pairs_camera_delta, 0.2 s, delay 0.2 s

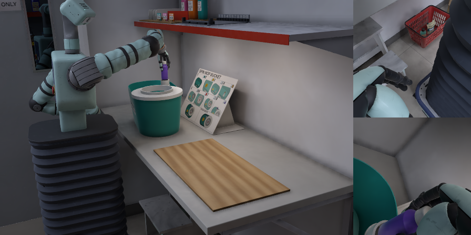R -69 -266 2012, 4 95 30, 45 -29 85, 29, tips 12 18 104, 18 60 105, 3 60 105. L -440 160 2032, -35 90 -26, -89 -41 -20, 81, tips 13 10 103, 18 -89 104, 3 -90 105. Base. Camera 1501, -5 -95 -29

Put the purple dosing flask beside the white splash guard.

R: position x=+0 y=+10 z=+3 grip=-15 thumb thumb_x=+1 thumb_y=+13 thumb_z=-3 index index_x=-1 index_y=-9 index_z=-2 middle middle_x=+0 middle_y=-4 middle_z=-1 | L: position x=+0 y=+0 z=+0 | base forward=+0 left=+0 turn_left=+0.0
